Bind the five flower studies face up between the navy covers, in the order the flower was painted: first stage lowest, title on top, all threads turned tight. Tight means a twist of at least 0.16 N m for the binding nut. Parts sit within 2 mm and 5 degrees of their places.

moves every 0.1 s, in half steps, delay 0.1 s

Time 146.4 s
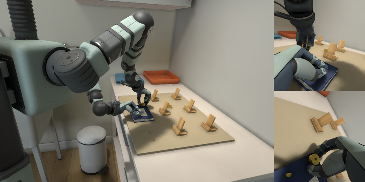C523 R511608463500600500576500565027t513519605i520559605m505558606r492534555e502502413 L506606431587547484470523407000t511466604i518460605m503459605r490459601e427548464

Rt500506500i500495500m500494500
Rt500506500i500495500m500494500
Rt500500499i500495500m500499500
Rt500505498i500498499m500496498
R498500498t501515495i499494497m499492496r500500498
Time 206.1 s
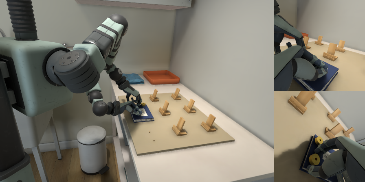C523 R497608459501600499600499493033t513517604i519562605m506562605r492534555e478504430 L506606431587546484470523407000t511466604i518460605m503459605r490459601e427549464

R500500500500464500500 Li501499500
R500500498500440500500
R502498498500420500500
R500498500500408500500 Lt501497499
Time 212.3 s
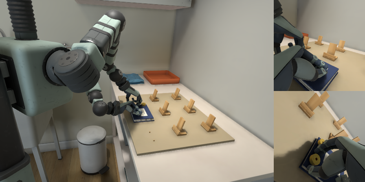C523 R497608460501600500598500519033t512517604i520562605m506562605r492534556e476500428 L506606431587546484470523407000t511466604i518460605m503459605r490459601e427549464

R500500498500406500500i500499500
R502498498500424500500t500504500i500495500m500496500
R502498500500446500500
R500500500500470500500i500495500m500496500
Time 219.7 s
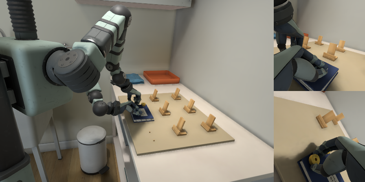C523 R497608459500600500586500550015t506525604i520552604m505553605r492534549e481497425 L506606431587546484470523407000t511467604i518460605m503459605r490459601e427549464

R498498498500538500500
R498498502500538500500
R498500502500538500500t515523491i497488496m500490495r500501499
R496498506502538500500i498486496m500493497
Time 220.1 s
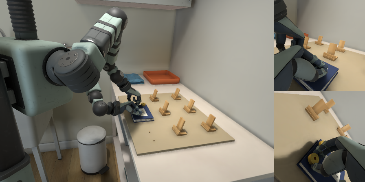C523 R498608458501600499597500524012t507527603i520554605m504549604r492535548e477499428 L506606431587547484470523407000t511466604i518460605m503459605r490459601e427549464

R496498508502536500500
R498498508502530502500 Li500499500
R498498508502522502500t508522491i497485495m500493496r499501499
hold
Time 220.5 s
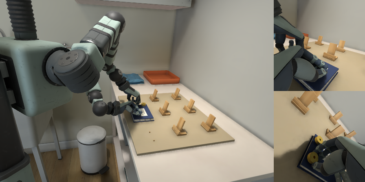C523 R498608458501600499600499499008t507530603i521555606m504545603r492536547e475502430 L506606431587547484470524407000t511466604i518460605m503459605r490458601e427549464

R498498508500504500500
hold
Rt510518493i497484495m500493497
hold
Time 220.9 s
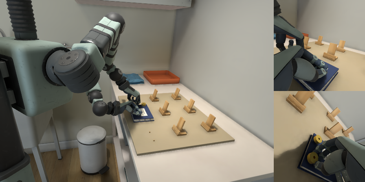C523 R498608458501600499600499493003t504534601i521555606m504545602r491537546e475503430 L506606431587547484470524407000t511466604i518460605m503459605r490458601e427549464

Rt510513495i497487496m500496498r501499501
Rt509499500i497497498m501506501r501498505
Rt508486503i499505500m501516503
Rt508483503i499507500m501517503r500497506
Rt510483503i499507500m501515502r500499505
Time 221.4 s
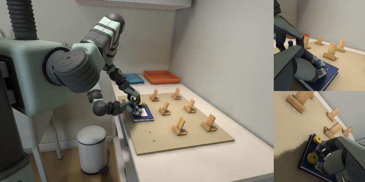C523 R498608458501600499600499492009t505531602i521556605m504550604r492535550e475503430 L506606431587547484470524407000t511466604i518460605m503459605r490458601e427549464

Rt506489501m501507500
Rt502497501i499501500m501501500
Rt499501500m500499500
Ri500499500
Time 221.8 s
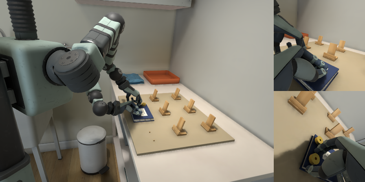C523 R497608459501600500600499493036t514514605i520562605m505563605r492534555e475503430 L506606431587546484470523407000t511466604i518460605m503459605r490459601e427549464

hold
hold
R500500500500482500500
R500500502500462500500
R502500502500436500500e522480482
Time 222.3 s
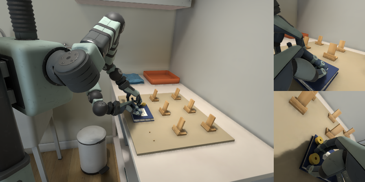C523 R497608459501600500600499498033t513516605i520562606m505562605r492534555e475502430 L506606431587546484470523407000t511466604i518460605m503459605r490459601e427549464

R502500500500412500500
R502498498500404500500
R500498500500408500500t500501500i500498500m500498500
R500500500500426500500t500505500i500494500m500495500
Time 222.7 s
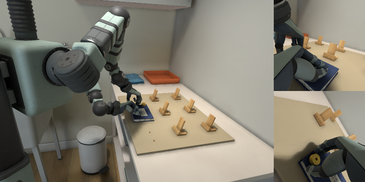C523 R497608460500600499584500554033t513516605i520562606m505562605r492534555e481497424 L506606431587546484470523407000t511466604i518460605m503459605r490458601e427549464

R502500500500448500500m500495500
R502498500500472500500t500505500i500494500m500495500
Rt500505500i500494500m500495500
Rt500505500i500494500m500495500
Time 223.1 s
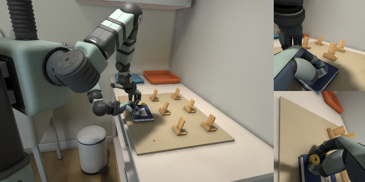C523 R498608460500600500556500583023t513521605i520556606m505557605r492534555e492495417 L506606431587547484470523407000t511466604i518460605m503459605r490459601e427549464

Rt500500499i500499500m500495500
Rt500505499i499496499m500498499
Rt501515496i498491497m500494497r500500499
R498502498500506500500t502520494i498489496m500492496r500500497
R498500498500512500500
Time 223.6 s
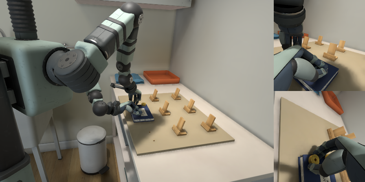C523 R498608460500600500556500583019t512522605i520553606m505553605r492534555e492495416 L506606431587547484470523407000t511466604i518460605m503459605r490459601e427549464

R498500500500520500500t502519494i499489496 Li500499500
R498500500500530500500i499488496r500500498
R498500500500534500500t504518494r500500498
R498500500500536500500t505519493m499491496r500500498
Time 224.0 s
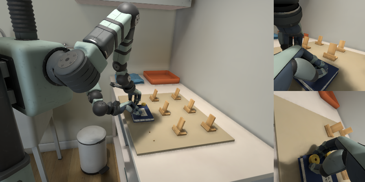C523 R498608460500600500567500574017t511524604i521553605m506553605r492534552e488495420 L506606431587547484470523407000t511466604i518460605m503459605r490459601e427549464

R498500500500536500500t507522493i497488496m499489496r500500498 Lt501497499
R500500500500536500500t508524491i497487495m499488494r500500498
R500500500500536500500t510525491i496486495m499487494r500501498
R500500498500538500500
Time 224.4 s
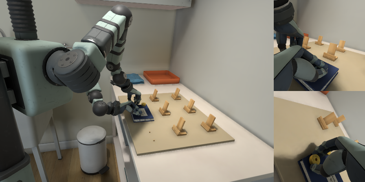C523 R498608460500600500584500554016t507524604i521551605m505554605r492534549e481497424 L506606431587547484470523407000t511467604i518460605m503459605r490459601e427549464

R500498498500538500500t513525490
R498500498500538500500
R498500500500536500500t515525490m501489495r500501499
R498498500500536500500t516524491i497484494
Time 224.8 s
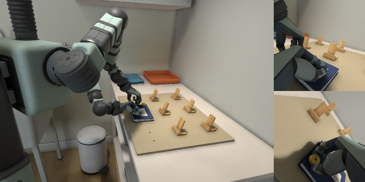C523 R498608460501600500596500528014t505526603i520552606m504552605r492535548e477499427 L506606431587547484470523407000t511467604i518460605m503459605r490459601e427549464

R498498500500536500500
R498500502502536502500t518524490i496483493r500501499
R496500508502528502500
R496498510500518500500t508522492i497485495
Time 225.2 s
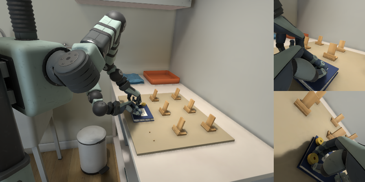C523 R498608459501600499600499502011t506527603i521553606m505549604r492536547e476502429 L506606431587547484470524407000t511467604i518460605m503459605r490458602e427549464

R496498510500508500500
hold
R496498508502500502500
hold
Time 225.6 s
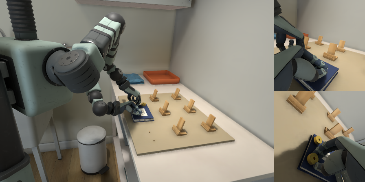C523 R498608459501600499600499493007t504531602i520553606m505549604r492536546e475503430 L506606431587547484470524407000t511466604i518460605m503459605r490458601e427549464

Rt511516493
Rt510510496i498490496m500496498r500499502 Li501499500
Rt509497501i499500499m500505501r500499504
Rt508487503i500507500m500511502r500498507
Rt509486503i500508500m500512502r500500506
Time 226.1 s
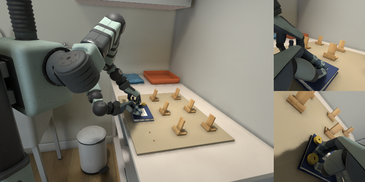C523 R498608459501600499600499493009t504531602i520554606m505550604r492535548e475503430 L506606431587547484470524407000t511466604i518460605m503459605r490458601e427549464

Rt511487502i500508499m500509501r500499505
Rt504494500i500504499m500504500
Rt501499500i500501500m500501500
Rt499501500
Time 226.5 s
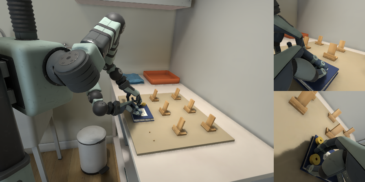C523 R497608460500600500600500493034t514516604i520562605m505562605r492534555e475503430 L506606431587546484470523407000t511466604i519461605m503459605r490459601e427549464

hold
hold
R500500500500486500500
R500500502500466500500
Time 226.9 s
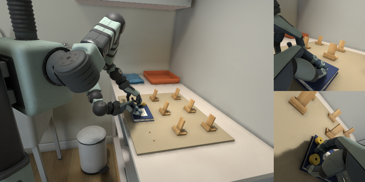C523 R497608460500600500600500495033t513517604i520562606m505562605r492534555e475503430 L506606431587546484470523407000t511466604i519461605m503459605r490459601e427549464

R502500500500442500500
R500500500500422500500
R500500498500412500500
R500498498500414500500t499501500i500497500m500498500e559480461
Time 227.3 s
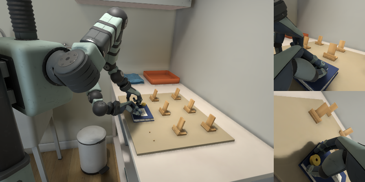C523 R497608460500600499591500541033t513517604i520562606m505562605r492534555e478499427 L506606431587546484470523407000t511466604i519461605m503459605r490458601e427549464

R500498498502432500500t499505500i500494500m500495500
R502498500502456500500i500494500m500495500
R500500500500478500500t500504500i500494500m500495500
Rt500504500i500494500m500494500
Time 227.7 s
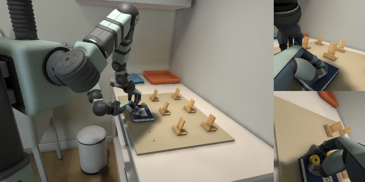C523 R498608460500600500565500576024t512520604i520556606m505558605r492534555e488495419 L506606431587547484470524407000t511466604i519460605m503459605r490458601e427548464

Rt500499500i500494500m500495500
R500500500500500500500t500501500i499498500m500499500 Li500499500
Rt501510498i499495498m500496498r500500499
Rt502521494i498491496m500492496r500500497
R498500498500506500500t503527490i498487495m500489494
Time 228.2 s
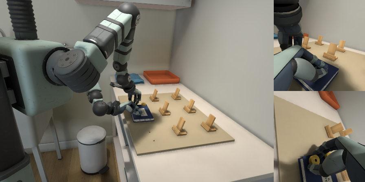C523 R497608460500600500564500577019t512522605i520553606m505554605r492534555e489495419 L506606431587547484470523407000t511466604i518461605m503459605r490459601e427549464

R500500498500514500500t503525491
R500500500500524500500t504525491i498486495m499488495r500500498
R500500500500532500500i497486495r500500498
R500500500500536500500r500500498
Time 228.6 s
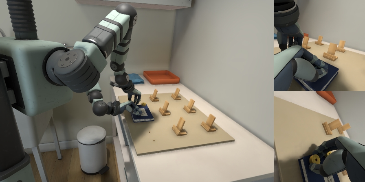C523 R497608460500600500573500568017t510523604i521552605m505554605r492534552e487496421 L506606431587547484470523407000t511466604i518461605m503459605r490459601e427549464

R500500500500536500500
R500500500500538500500t509525491r500500498
R502500498500538500500
R502500496498538500500
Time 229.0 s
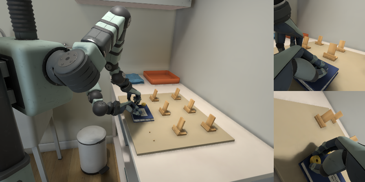C523 R497608461500600500589500545015t512524604i520550605m505554605r492534550e481497425 L506606431587546484470523407000t511466604i518461605m503459605r490459601e427549464

R502500494498538500500i498490496m500486494r500501498
R502500494500538500500
R502500494500538500500
R502500492498538500500 Li500498500
